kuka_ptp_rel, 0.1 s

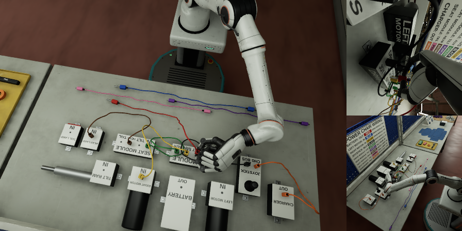R joints -30 57 63 135 -93 -105, 767 109 945, -12 -88 -46, 99 -16 4, 3, tips 25 49 154, 31 81 157, 9 64 89, -15 61 80, -31 59 72. Torso joints 505. Base. Camera 968 47 1790, -37 -6 -93, -18 98 1

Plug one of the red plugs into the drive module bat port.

PTP_REL {A1 0.07, A2 0.16, A3 -0.19, A4 -0.05, A5 0.06, A6 -0.08}
GRIP(0.0)
